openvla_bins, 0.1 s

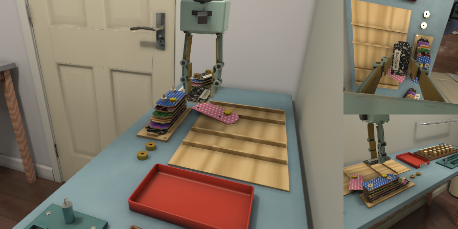R 87 -83 789, -1 91 41, -94 -15 30, 64. Camera 1302, 1 -91 -41

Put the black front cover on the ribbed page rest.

139 133 116 128 128 128 90
